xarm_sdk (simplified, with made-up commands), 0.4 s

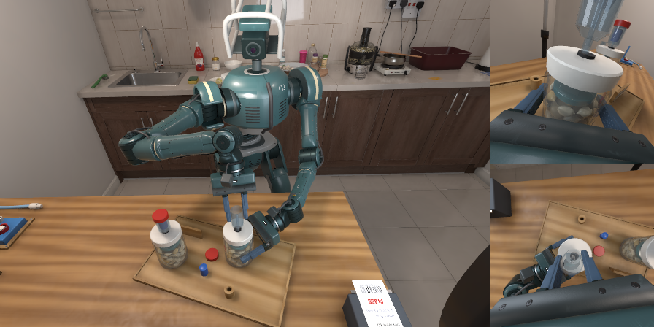R 491 -273 197, 33 -7 -94, -21 -98 -1, 34. L 490 -280 63, 11 -97 -20, -99 -11 0, 89. Base. Camera 933 -417 705, -75 30 -59, 39 92 -3
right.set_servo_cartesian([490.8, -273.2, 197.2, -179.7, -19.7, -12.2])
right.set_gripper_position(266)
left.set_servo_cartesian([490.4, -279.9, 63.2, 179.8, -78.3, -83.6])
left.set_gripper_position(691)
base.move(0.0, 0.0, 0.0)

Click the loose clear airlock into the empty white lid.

right.set_servo_cartesian([490.9, -273.4, 186.1, -179.7, -19.7, -12.3])
right.set_gripper_position(220)
left.set_servo_cartesian([490.3, -280.0, 63.7, 179.1, -78.3, -82.8])
left.set_gripper_position(649)
base.move(-0.2, 0.1, 0.0)
